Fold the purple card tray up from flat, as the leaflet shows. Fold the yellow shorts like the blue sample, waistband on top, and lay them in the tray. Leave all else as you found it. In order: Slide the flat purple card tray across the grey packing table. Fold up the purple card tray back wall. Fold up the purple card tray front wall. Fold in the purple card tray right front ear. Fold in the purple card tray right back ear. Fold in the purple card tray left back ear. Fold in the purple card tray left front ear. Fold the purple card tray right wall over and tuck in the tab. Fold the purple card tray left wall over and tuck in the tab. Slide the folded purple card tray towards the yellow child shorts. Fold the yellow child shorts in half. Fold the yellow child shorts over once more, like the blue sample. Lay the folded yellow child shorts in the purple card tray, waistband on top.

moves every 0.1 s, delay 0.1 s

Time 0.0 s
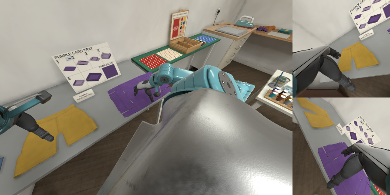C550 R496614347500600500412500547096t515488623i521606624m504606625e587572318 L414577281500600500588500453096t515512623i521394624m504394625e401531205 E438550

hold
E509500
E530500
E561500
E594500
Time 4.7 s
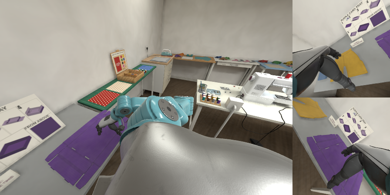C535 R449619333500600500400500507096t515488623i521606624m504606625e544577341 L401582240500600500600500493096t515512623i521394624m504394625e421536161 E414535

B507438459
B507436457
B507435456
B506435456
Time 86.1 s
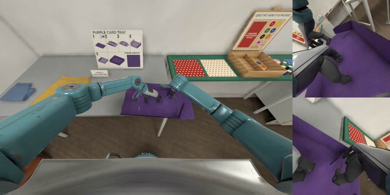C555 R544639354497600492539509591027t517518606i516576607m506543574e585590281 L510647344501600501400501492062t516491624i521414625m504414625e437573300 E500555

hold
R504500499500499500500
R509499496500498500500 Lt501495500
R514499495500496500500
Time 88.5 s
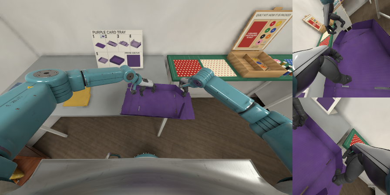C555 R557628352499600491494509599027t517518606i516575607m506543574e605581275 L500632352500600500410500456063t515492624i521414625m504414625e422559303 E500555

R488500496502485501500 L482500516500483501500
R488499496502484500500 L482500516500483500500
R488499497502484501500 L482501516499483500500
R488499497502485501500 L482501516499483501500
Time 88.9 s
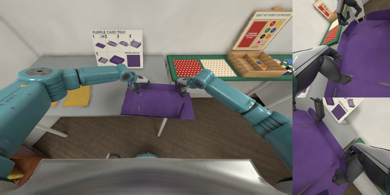C555 R552628350501600494471506596027t517518606i516575607m506543574e606580274 L492632359500600499424499435063t515492624i521414625m504414625e420558303 E500555

R489499496502485501500 L482501516500483501500
R488499496503484501500 L481501516500483501500
R488499497503484501500 L481501516499483501500
R488499497502485501500 L482501516499483501500
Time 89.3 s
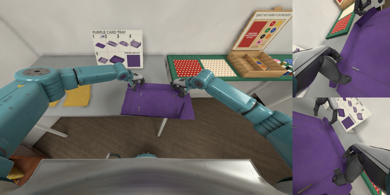C555 R547628349500600497453503588027t517518606i516575607m506543574e607579274 L485632365499600498440498420063t515492624i521414625m504414625e419558302 E500555

R489500497501486501500 L482501516500483501500e502498501
R493500497501491500500 L482501516500483501500e503498502
L482500516500483500500e504499502
R500500500 L482500515499484500500
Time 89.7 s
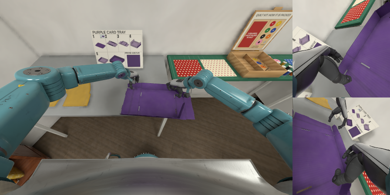C555 R543628347500600500437500577027t517518606i516575607m506543574e607579275 L477632372499600497462497408063t515492624i521414625m504414625e420558303 E500555

L483501515499485501500
L490508509500490501500
L497513504
L500516500
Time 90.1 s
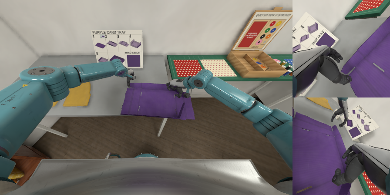C555 R543628347500600500437500577027t517518606i516575607m506543574e606579275 L471634377499600495482495402063t515492624i521414625m504414625e422559303 E500555

L500517500500500500500
L500517500
L500516500
L500510500
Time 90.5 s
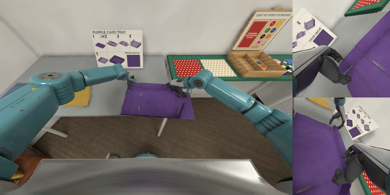C555 R543628347500600500437500577027t517518606i516575607m506543574e607579275 L471641378499600495482495402063t515492624i521414625m504414625e426564302 E500555

hold
hold
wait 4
R500499499
hold
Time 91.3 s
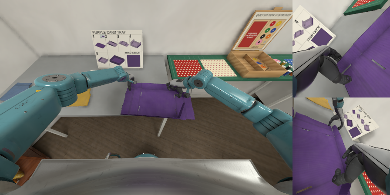C555 R543628347500600500437500577027t517518606i516575607m506543574e607579275 L471643377499600496482495402063t515492624i521414625m504414625e427564302 E500555

R500500500
hold
Ri500501500
Rt500499504i500504506m500500505
Rt501492512i500513514m499503520
Rt499482517i502523516m498524542
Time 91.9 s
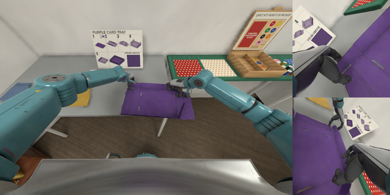C555 R543628347500600500437500577028t516517607i516577609m506543575e607579275 L471643378499600496482495402063t515492624i521414625m504414625e427564302 E500555

Rt497474512i504524509m498555544
Rt499480505i505515503m499553529
Rt500488500m500540509
Rt500495499i502501500m500518500
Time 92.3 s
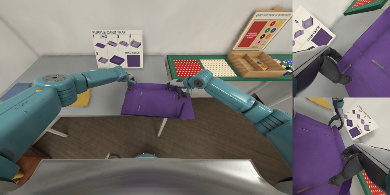C555 R543628347500600500437500577088t515493624i519604624m504588625e607579275 L471643377499600496482495402063t515492624i521414625m504414625e427564302 E500555

hold
hold
Ri500503499m500501500
hold
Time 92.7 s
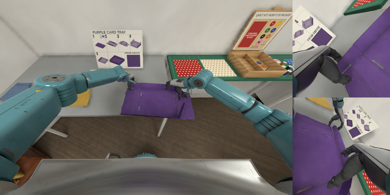C555 R543627347500600500437500577096t515488623i521602625m504606625e607579275 L471643377499600496482495402063t515492624i521414625m504414625e427564302 E500555

R500501500t500510502i500497500m500494501
R499502500t500516501i500490500m500488500
R498504500t500516501i500489500m500488500
R497506499t500512500i500493499m500489500
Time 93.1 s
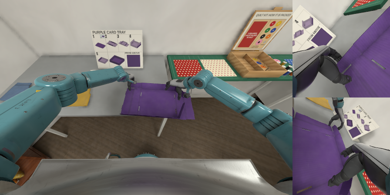C555 R543628347500600500437500577088t515496624i521598627m504600625e606579275 L471643377499600496482495402063t515492624i521414625m504414625e427564302 E500555

R496508499t500512500i500493499m500488500
R496509499t500513500i500489500m500488500
R496509500t500506500i500488500m500488500
R496509500t500503500i500489500m500495500
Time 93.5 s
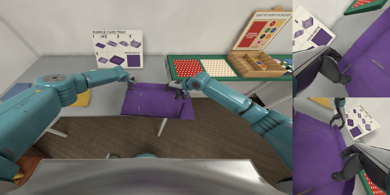C555 R541631347500600500437500577058t515512624i521586625m504585625e605580275 L471643377499600496482495402063t515492624i521414625m504414625e427564302 E500555

R496509500t500502500i500495500m500495500
R496509499i500497500m500496500
R496509499t500501500m500499500
R496509499t501507499i500493499m500497499
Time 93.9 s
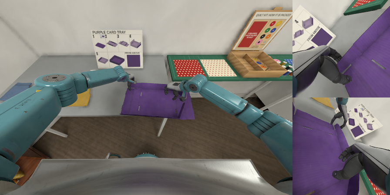C555 R540635347500600500437500577046t515516624i521577625m504577625e603582275 L471643377499600496482495402063t515492624i521414625m504414625e427564302 E500555

R496509500t500501500i500499500m500499500
R496509500t500506500i500496500m500497500
R496509500t500498500i500503500m500500501
R496509500i500502500
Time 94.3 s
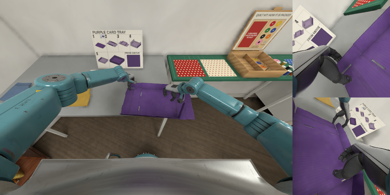C555 R538639347500600500437500577038t515520624i521573625m504575625e601584275 L471643377499600496482495402063t515492624i521414625m504414625e427564302 E500555

R496509500t500497500m500501500e497501502
R496509499
R497509500
R498510500
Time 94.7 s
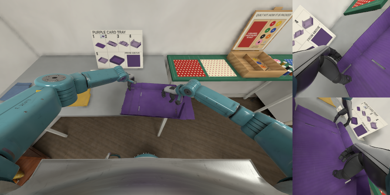C555 R536642347500600500437500577042t515518624i521575625m504576625e600585276 L471643377499600496482495402063t515492624i521414625m504414625e427564302 E500555

R499509500
R499509500
R499508500
R499506500
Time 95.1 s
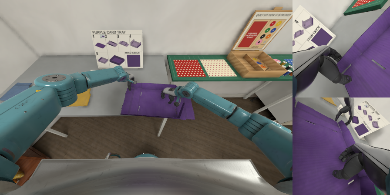C555 R535647347500600500437500577042t515518624i521575625m504575625e598586276 L471643378499600496482495402063t515492624i521414625m504414625e427564302 E500555

R500507499
Ri500502500
hold
hold
Rt500502501i501503501m500501501 L499497494
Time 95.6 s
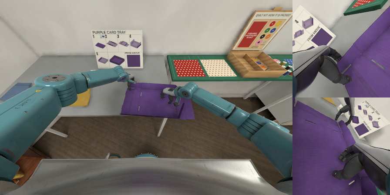C555 R535647347500600500437500577043t515517624i521574625m504575625e598587276 L471643378499600496482496402063t515492624i521414625m504414625e427565302 E500555

L498494488
Rm500502501 L498493485501498500500
L500494484501495500500
Ri500502500 L502494483500494500500
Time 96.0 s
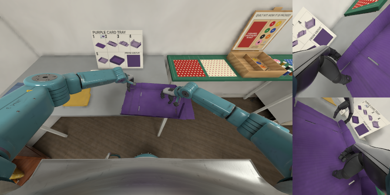C555 R535647347500600500437500577043t515517625i522576626m504575626e598587276 L470641372499600497484497401063t515492624i521414625m504414625e421563302 E500555

Rm500502500 L504494483500493500500i501500500e491495499
Rt501502499 L507493483501493500500
L509493483501493500500
Rt501503499 L512494484501494500500i500501500
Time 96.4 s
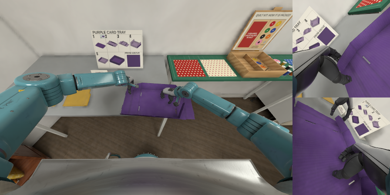C555 R535647347500600500437500577044t515517625i521576625m504576625e598587276 L472638365500600498495498400063t515492624i521413625m504414625e416562301 E500555

L514495485500494500500
L516496487500494500500
Ri499501500 L517496488501494500500i500502500
Rt501504500 L518497490501495500500
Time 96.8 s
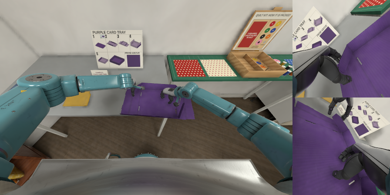C555 R535647347500600501437499577044t515517624i521577625m504576625e598587276 L479635358500600500505500400063t515492624i521414625m504414625e419563301 E500555

Ri499500500m499501500 L519498492501496500500
L519499494501496500500
Rt502504500 L519499495500496500500e518500504
L519500498500497500500
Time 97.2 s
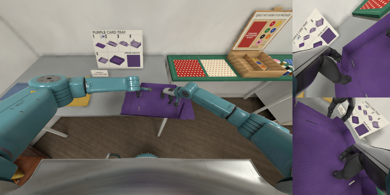C555 R535647347500600500437500577044t514517624i521577625m503576625e598587276 L486634355500600501511501401062t515492624i521415625m504414625e423565302 E500555

Ri500499501m500501501 L518501500500497500500
Rt502505501m501501501 L517502502500497501500
L515502503500497500500i500500501
Rt502504500m501500500 L514502503500497500500
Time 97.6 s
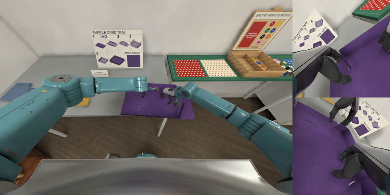C555 R535647348500600501437499577043t515518625i521576626m504577626e598587276 L494635355500600501515501401062t515492624i521415625m504414625e431565303 E500555

L512502503
L510502503500499500500
L507502504500499500500i500500499
Rt501502500i500500499m500499500
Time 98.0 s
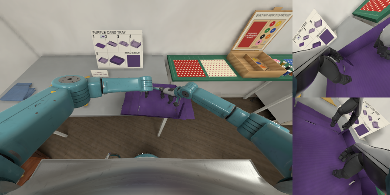C555 R535647348500600501437499577042t516519625i521576626m505577626e598587276 L498635356500600501518501402062t515492624i521415626m504414625e439567303 E500555

Li500499499
hold
hold
Rt501501499
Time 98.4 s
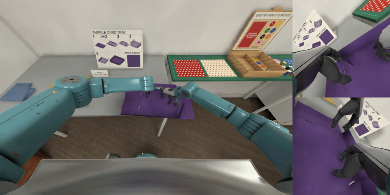C555 R535647347500600500437500577041t516519625i521576625m505576625e598587276 L499635357500600501518501402062t515492624i521414625m504414625e439567303 E500555

hold
Rt500501500m499500500 L500501501
Rt500501500m499500500
hold
Li501499501
hold
Rt500500501i500500501
